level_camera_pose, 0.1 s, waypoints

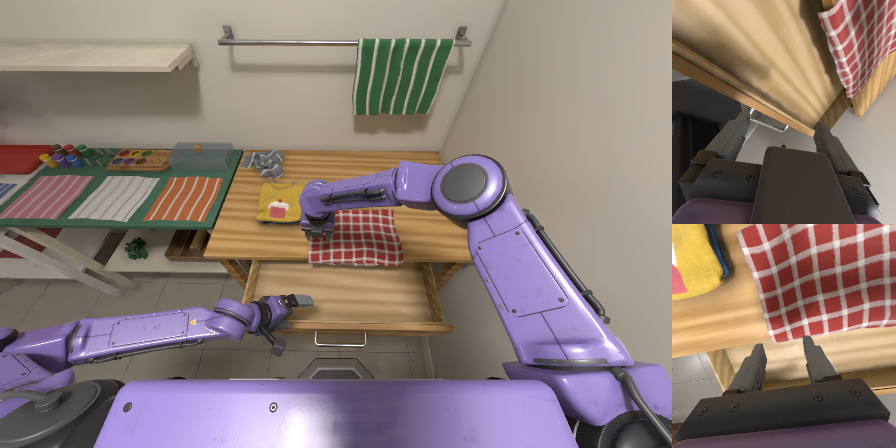R -56 631 408, -5 99 11, 100 6 -5, 52. L -110 668 180, 51 81 29, 68 -59 43, 92. Base. Head 0 55. Camera 1547, 0 81 59, 100 0 0
R486658352495599511600506495052 L473667295551581529568441543092 B500500500 E500500

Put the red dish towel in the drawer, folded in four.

R486659354495599510600506495052 L472668297551581529568442544092 B571500501 E501500
